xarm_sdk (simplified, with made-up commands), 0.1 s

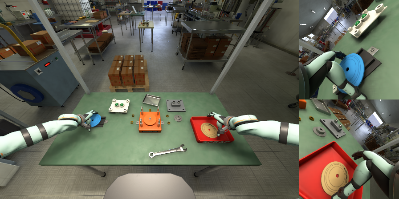R 412 -374 65, 0 -1 -100, 100 1 0, 81, tips 13 -23 96, 18 102 96, 3 102 98. L 469 377 9, 6 0 -100, -100 -1 -6, 81, tips 13 23 96, 18 -102 96, 3 -103 97. Base. Head 0 42. Camera 116 0 600, 69 0 -73, 0 -100 0
right.set_servo_cartesian([412.1, -373.6, 64.8, 179.8, 0.3, 90.5])
right.set_gripper_position(850)
right.move_thumb(12.9, -23.4, 95.7)
right.move_index(17.5, 101.9, 96.3)
right.move_middle(3.4, 101.9, 97.7)
left.set_servo_cartesian([469.5, 377.3, 8.9, -176.7, 0.0, -89.7])
left.set_gripper_position(850)
left.move_thumb(13.2, 23.5, 95.8)
left.move_index(17.9, -102.3, 95.9)
left.move_middle(3.5, -103.0, 97.5)
base.move(0.0, 0.0, 0.0)
head.move(0.0, 42.0)

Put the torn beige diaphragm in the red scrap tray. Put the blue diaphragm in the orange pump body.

right.move_thumb(12.3, -22.8, 96.2)
right.move_index(17.4, 101.9, 96.2)
right.move_middle(3.5, 102.0, 97.8)
left.set_servo_cartesian([472.6, 378.9, 9.5, -176.8, 0.0, -89.2])
left.move_thumb(13.2, 13.8, 101.9)
left.move_index(17.9, -94.5, 101.3)
left.move_middle(3.5, -97.2, 101.3)
